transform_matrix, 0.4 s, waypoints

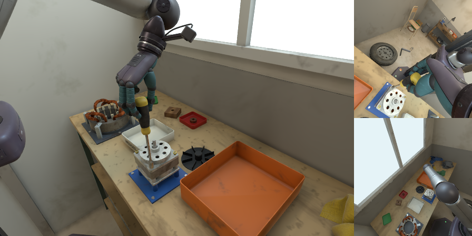R 418 -249 1126, 0 -1 -100, -99 -14 0, 24, tips 15 27 125, 23 67 125, 6 65 125, -10 43 56, -22 42 50. Base. Camera 221 -652 1360, 51 69 -51, 78 -62 -5
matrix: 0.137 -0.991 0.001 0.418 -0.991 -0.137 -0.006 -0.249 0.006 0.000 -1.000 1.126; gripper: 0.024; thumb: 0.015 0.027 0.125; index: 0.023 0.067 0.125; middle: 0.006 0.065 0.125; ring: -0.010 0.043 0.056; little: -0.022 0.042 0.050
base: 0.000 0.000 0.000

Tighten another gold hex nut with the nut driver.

matrix: 0.131 -0.991 0.002 0.418 -0.991 -0.131 -0.003 -0.249 0.003 -0.001 -1.000 1.126; gripper: 0.028; thumb: 0.015 0.024 0.125; index: 0.022 0.070 0.125; middle: 0.006 0.068 0.125; ring: -0.010 0.044 0.056; little: -0.021 0.041 0.051
